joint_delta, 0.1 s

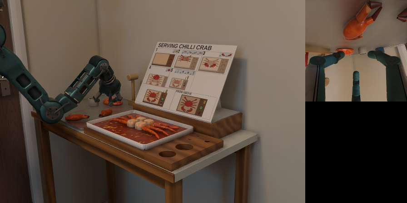R joints 18 25 109 17 -98 -108, 576 -3 91, 39 72 -58, -52 69 50, 68, tips 0 -42 152, 37 21 153, -36 21 153. Torso joints 611. Base. Camera -384 -1147 434, 72 64 -25, 66 -75 -2

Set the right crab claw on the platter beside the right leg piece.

R495515482507514406501t500500500i500500500m500500500 B500500500
